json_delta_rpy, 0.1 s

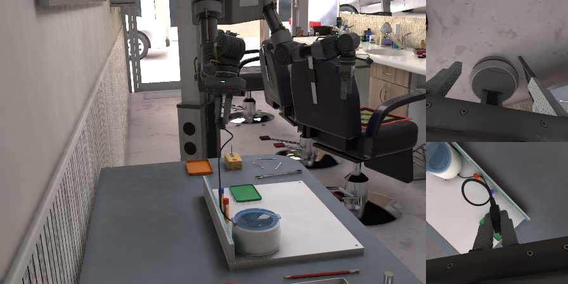R 301 -678 273, 0 -34 -94, -100 -3 0, 13. L 521 87 211, 0 0 -100, 0 -100 0, 110. Base. Camera 848 -1884 614, -41 86 -29, 91 42 -4

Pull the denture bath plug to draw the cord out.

{"right": {"position": {"x": 11.8, "y": -9.3, "z": 16.6}, "rotation": {"roll": -1.4, "pitch": -0.3, "yaw": -1.0}, "grip": 0.00}}
